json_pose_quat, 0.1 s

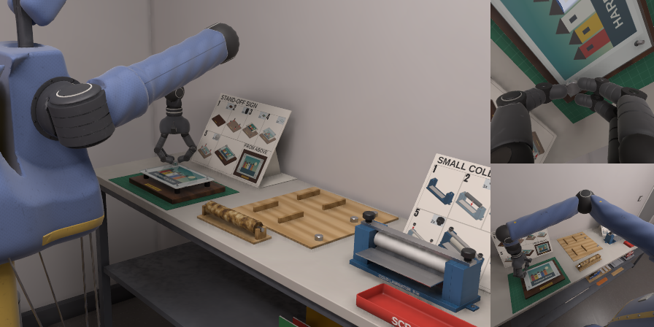R 729 292 59, 0 -1 -100, -73 68 -1, 13, tips 0 -19 158, 15 17 161, -15 15 161. Camera -678 -1639 766, 64 71 -29, 74 -67 1
{"arm": {"position": [0.729, 0.292, 0.059], "rotation": [0.001, 0.400, -0.917, 0.003], "gripper": 0.013, "thumb": [0.000, -0.019, 0.158], "index": [0.015, 0.017, 0.161], "middle": [-0.015, 0.015, 0.161]}}

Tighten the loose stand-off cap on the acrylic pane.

{"arm": {"position": [0.728, 0.292, 0.058], "rotation": [0.001, 0.273, -0.962, 0.003], "gripper": 0.000, "thumb": [0.000, -0.006, 0.151], "index": [0.015, 0.005, 0.154], "middle": [-0.015, 0.004, 0.154]}}
